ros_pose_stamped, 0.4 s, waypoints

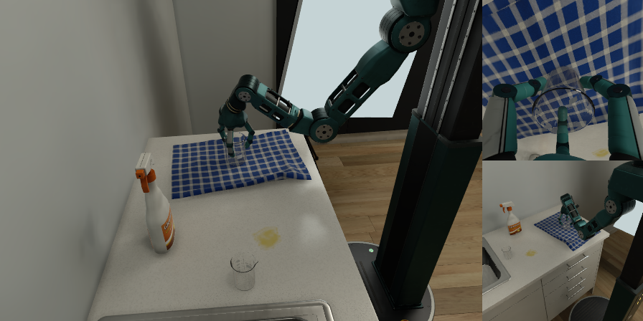R 550 -88 59, 0 0 -100, -71 70 0, 62, tips 0 -38 152, 34 20 152, -36 21 152. Camera 548 929 688, -1 -83 -56, -100 5 -5
pose: {position: {x: 0.5504, y: -0.0879, z: 0.0593}, orientation: {x: -0.385, y: 0.923, z: 0.001, w: 0.001}}
gripper: {position: 0.0623}
thumb: {thumb_x: 0.0000, thumb_y: -0.0376, thumb_z: 0.1520}
index: {index_x: 0.0344, index_y: 0.0198, index_z: 0.1520}
middle: {middle_x: -0.0356, middle_y: 0.0206, middle_z: 0.1519}

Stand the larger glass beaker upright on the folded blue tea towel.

pose: {position: {x: 0.5507, y: -0.0879, z: 0.0585}, orientation: {x: -0.385, y: 0.923, z: 0.001, w: 0.000}}
gripper: {position: 0.0674}
thumb: {thumb_x: 0.0000, thumb_y: -0.0410, thumb_z: 0.1524}
index: {index_x: 0.0359, index_y: 0.0212, index_z: 0.1522}
middle: {middle_x: -0.0372, middle_y: 0.0219, middle_z: 0.1521}
